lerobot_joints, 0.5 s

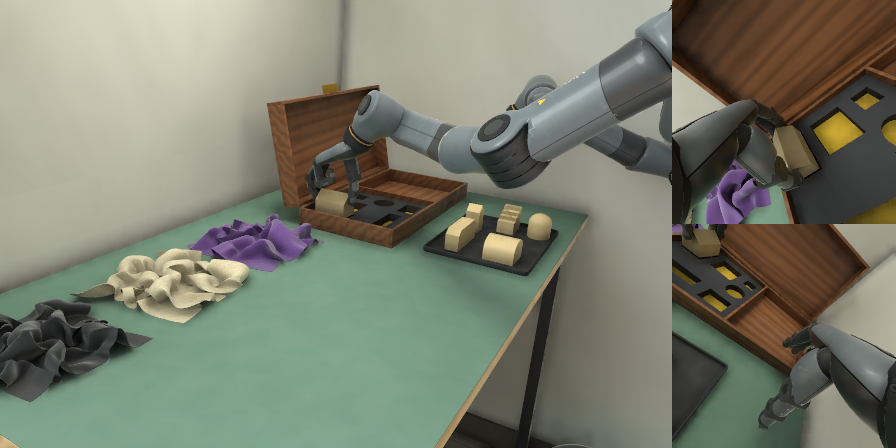R joints -4 19 -16 124 4 -80 22, 498 -224 877, 0 0 -100, 100 0 0, 96, tips 17 -13 122, 29 106 123, 6 107 125, -18 107 121. L joints 44 22 -45 70 20 -62 49, 714 103 850, 0 0 -100, -100 -1 0, 67, tips 17 -6 123, 27 -89 125, 6 -89 124, -14 -42 56. Torso joints 681. Base. Camera 73 1123 1224, 50 -80 -34, -84 -54 4
{"right_j1.pos": -4.3, "right_j2.pos": 18.5, "right_j3.pos": -15.9, "right_j4.pos": 124.1, "right_j5.pos": 3.7, "right_j6.pos": -79.6, "right_j7.pos": 22.4, "right_grip.pos": 100, "right_thumb_x.pos": 16.8, "right_thumb_y.pos": -12.7, "right_thumb_z.pos": 121.9, "right_index_x.pos": 29.1, "right_index_y.pos": 105.9, "right_index_z.pos": 123.5, "right_middle_x.pos": 5.6, "right_middle_y.pos": 107.0, "right_middle_z.pos": 124.6, "right_ring_x.pos": -18.0, "right_ring_y.pos": 106.8, "right_ring_z.pos": 121.1, "left_j1.pos": 44.2, "left_j2.pos": 22.5, "left_j3.pos": -45.4, "left_j4.pos": 69.6, "left_j5.pos": 19.8, "left_j6.pos": -62.0, "left_j7.pos": 48.7, "left_grip.pos": 70, "left_thumb_x.pos": 16.7, "left_thumb_y.pos": -5.7, "left_thumb_z.pos": 123.4, "left_index_x.pos": 27.4, "left_index_y.pos": -89.1, "left_index_z.pos": 124.6, "left_middle_x.pos": 5.6, "left_middle_y.pos": -89.0, "left_middle_z.pos": 124.4, "left_ring_x.pos": -13.5, "left_ring_y.pos": -42.5, "left_ring_z.pos": 56.4, "t1.pos": 680.9, "forward.pos": 0.0, "left.pos": 0.0, "turn_left.pos": 0.0}

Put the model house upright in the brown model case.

{"right_j1.pos": -4.3, "right_j2.pos": 18.5, "right_j3.pos": -15.9, "right_j4.pos": 124.2, "right_j5.pos": 3.7, "right_j6.pos": -79.6, "right_j7.pos": 22.4, "right_grip.pos": 100, "right_thumb_x.pos": 16.8, "right_thumb_y.pos": -12.7, "right_thumb_z.pos": 121.9, "right_index_x.pos": 29.1, "right_index_y.pos": 105.9, "right_index_z.pos": 123.5, "right_middle_x.pos": 5.6, "right_middle_y.pos": 107.0, "right_middle_z.pos": 124.6, "right_ring_x.pos": -18.0, "right_ring_y.pos": 106.8, "right_ring_z.pos": 121.1, "left_j1.pos": 44.0, "left_j2.pos": 22.0, "left_j3.pos": -45.7, "left_j4.pos": 68.5, "left_j5.pos": 19.4, "left_j6.pos": -60.9, "left_j7.pos": 48.9, "left_grip.pos": 54, "left_thumb_x.pos": 17.4, "left_thumb_y.pos": -22.7, "left_thumb_z.pos": 122.5, "left_index_x.pos": 26.5, "left_index_y.pos": -81.8, "left_index_z.pos": 124.7, "left_middle_x.pos": 5.6, "left_middle_y.pos": -78.7, "left_middle_z.pos": 123.3, "left_ring_x.pos": -13.4, "left_ring_y.pos": -42.5, "left_ring_z.pos": 56.3, "t1.pos": 680.9, "forward.pos": 0.0, "left.pos": 0.0, "turn_left.pos": 0.0}
